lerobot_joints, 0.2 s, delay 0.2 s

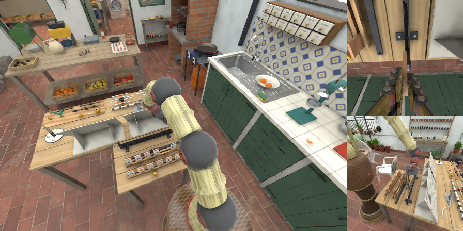R joints 0 42 23 76 -33 48 -59, 682 -116 215, -7 -41 -91, 99 -12 -2, 7. Torso joints 416. Base. Camera 51 155 1103, 57 -30 -77, -46 -89 0
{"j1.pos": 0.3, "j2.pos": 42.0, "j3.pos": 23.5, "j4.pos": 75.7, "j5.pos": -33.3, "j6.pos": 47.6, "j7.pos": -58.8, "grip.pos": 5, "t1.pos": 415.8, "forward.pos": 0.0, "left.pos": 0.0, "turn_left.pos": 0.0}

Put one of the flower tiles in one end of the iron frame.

{"j1.pos": 0.5, "j2.pos": 43.0, "j3.pos": 23.6, "j4.pos": 74.8, "j5.pos": -34.2, "j6.pos": 47.0, "j7.pos": -58.3, "grip.pos": 0, "t1.pos": 415.8, "forward.pos": 0.1, "left.pos": -0.1, "turn_left.pos": 0.0}
